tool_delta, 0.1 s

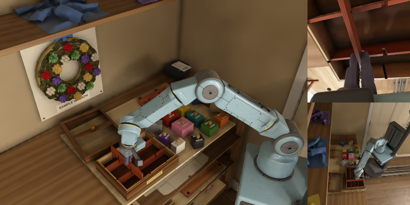R -109 917 803, -11 99 -1, 73 9 68, 4. Camera 1015, 0 60 80, 100 0 0

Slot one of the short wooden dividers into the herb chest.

R498503504499497503496
